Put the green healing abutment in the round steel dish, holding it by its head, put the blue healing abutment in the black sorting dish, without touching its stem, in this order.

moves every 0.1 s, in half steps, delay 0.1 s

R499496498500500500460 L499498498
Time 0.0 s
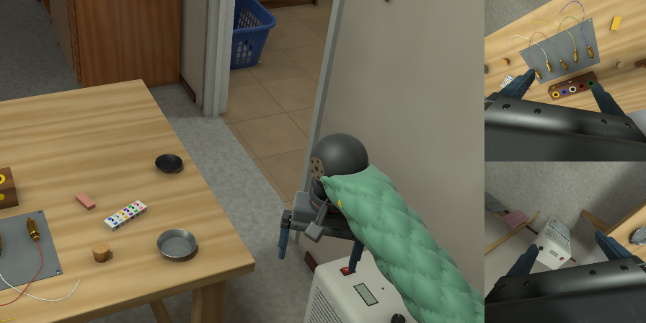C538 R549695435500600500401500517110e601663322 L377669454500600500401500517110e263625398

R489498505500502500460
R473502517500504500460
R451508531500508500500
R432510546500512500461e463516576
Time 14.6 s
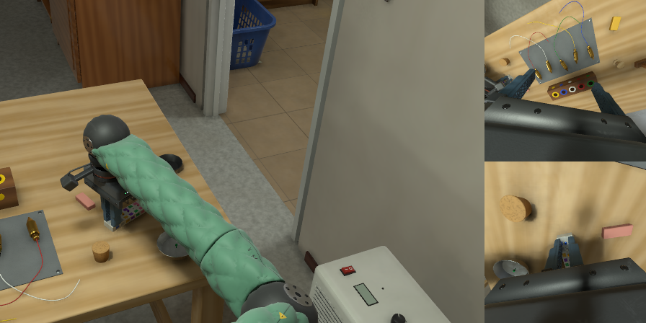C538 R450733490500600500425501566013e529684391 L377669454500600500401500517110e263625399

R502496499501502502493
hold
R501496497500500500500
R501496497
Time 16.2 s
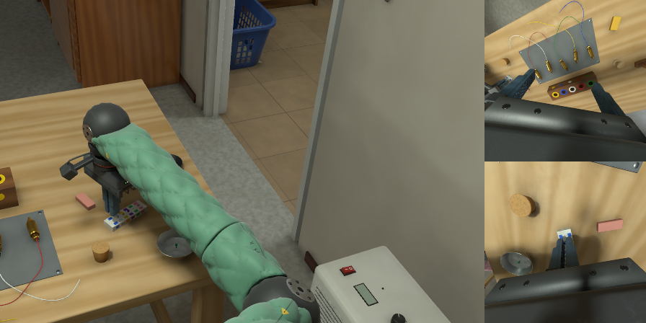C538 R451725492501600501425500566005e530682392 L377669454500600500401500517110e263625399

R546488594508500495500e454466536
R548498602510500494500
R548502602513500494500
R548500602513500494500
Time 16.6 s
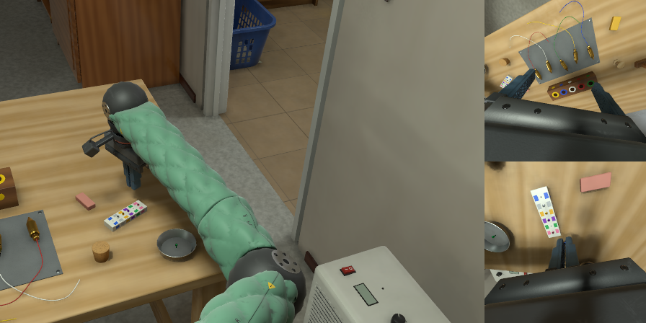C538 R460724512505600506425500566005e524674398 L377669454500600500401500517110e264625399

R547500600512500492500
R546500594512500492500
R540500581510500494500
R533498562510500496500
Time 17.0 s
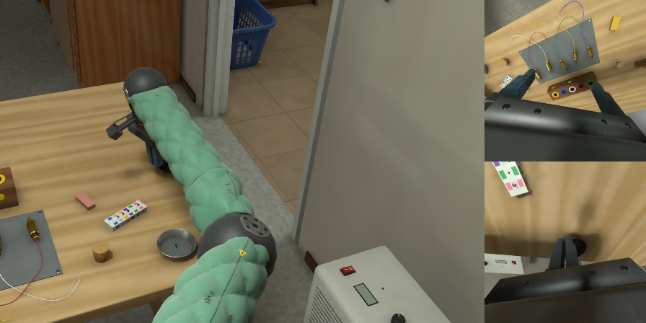C538 R470725533510599513425498566005e512665406 L376669454500600500401500517110e263625398

R522498543508500497500
R516496525505500497500
R508496509
hold
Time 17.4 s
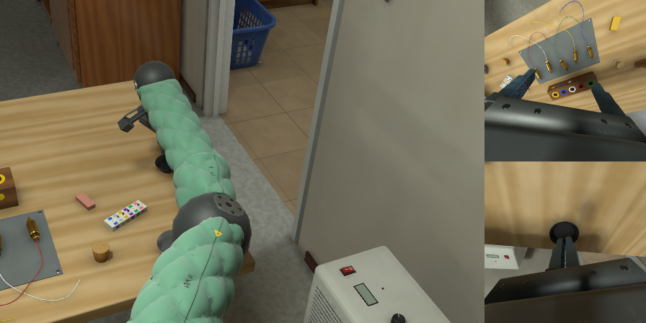C538 R474725542511598516425498566005e503659410 L376669454500600500401500517110e264625399

hold
hold
hold
R500512493
R500528488
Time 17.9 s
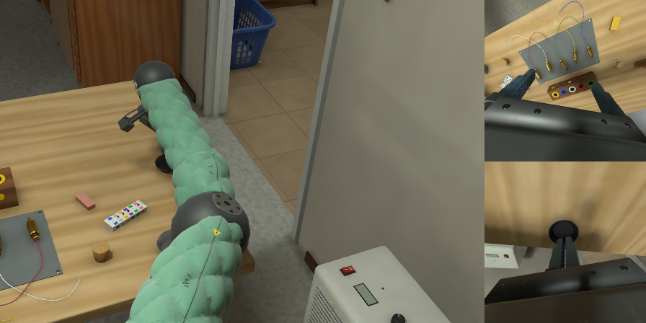C538 R474725543512598517425498566005e502659410 L377669454500600500401500517110e263625398

R501534490
R502530492
R500520493
R501510494
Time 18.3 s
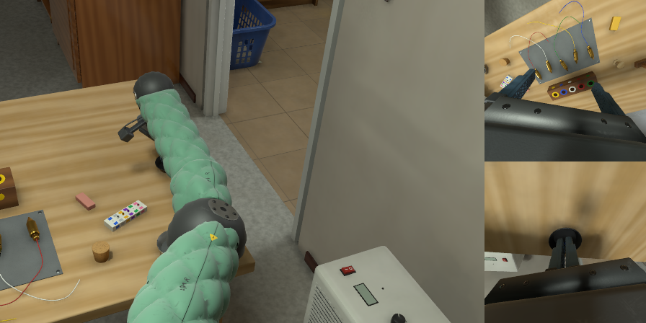C538 R474732542512598517425498566005e501662410 L377669454500600500401500517110e263625399

R501502494
R501498494
hold
hold
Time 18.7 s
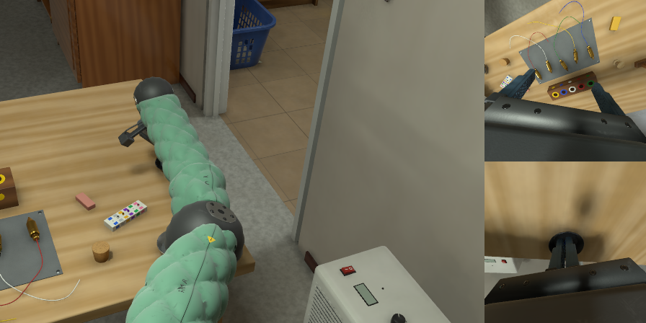C538 R474734542512598517425498566005e500662409 L377669454500600500401500517110e264625399

hold
hold
hold
R500494496
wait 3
R501494494500500500508
hold
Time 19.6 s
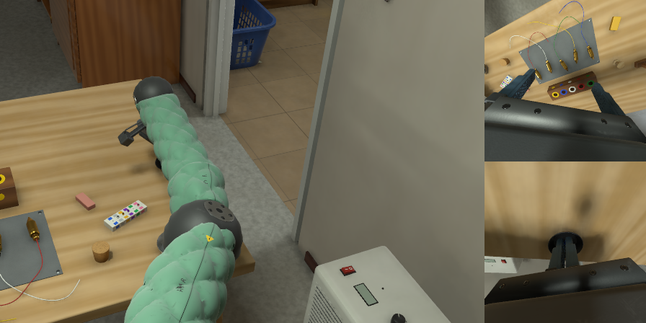C538 R474734542512598517425498566005e500662410 L376669454500600500401500517110e263625399

hold
hold
hold
hold
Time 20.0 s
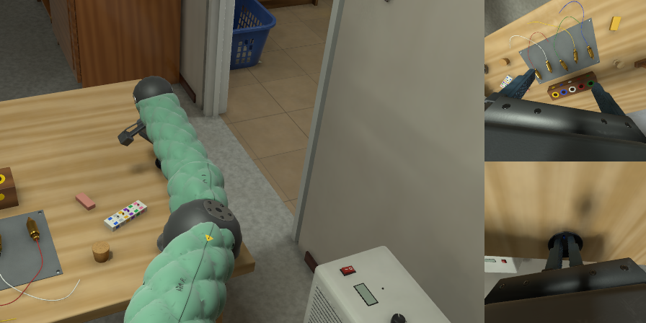C538 R474734542512598517425498566013e499662410 L376669454500600500401500517110e263625399

R503486493
R501470494
R498446494e477484505
R494422490e489480505
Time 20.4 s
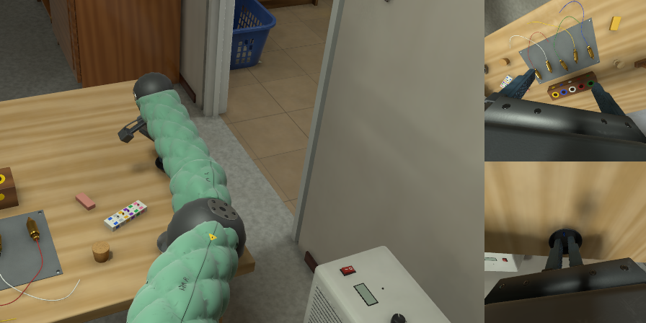C538 R474730542512598517425498566013e501661410 L377669454500600500401500517110e264625399

R489416479501500502540
R479416471501500502540
R478434469500500500540
R479452475500500500537
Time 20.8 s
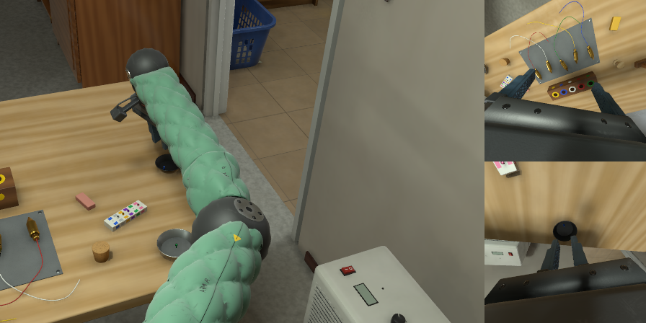C538 R470714538512598518425497566034e510659409 L377669453500600500401500517110e263625398

R489472483
hold
hold
hold
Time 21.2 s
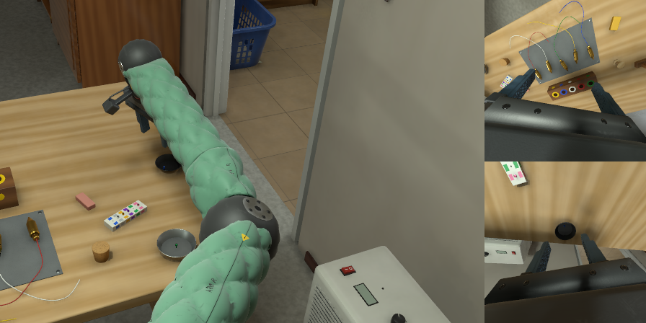C538 R468709535512598518425497566060e513658408 L377669454500600500401500517110e264625399

hold
hold
hold
hold
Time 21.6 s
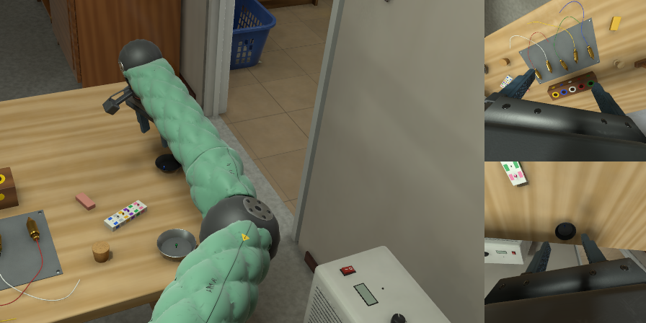C538 R468709535512598518425497566060e513658408 L377669454500600500401500517110e264625399

hold
hold
hold
hold
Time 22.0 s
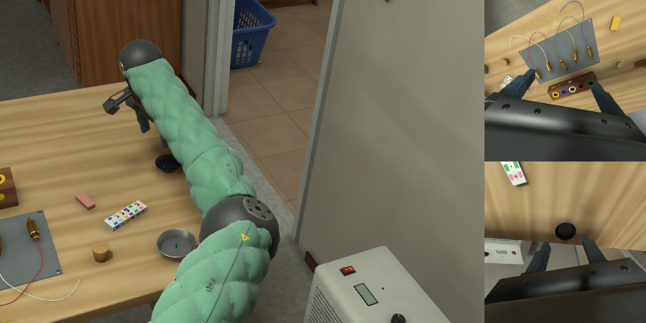C538 R468709535512598518425497566060e513658408 L377669454500600500401500517110e264625399

done
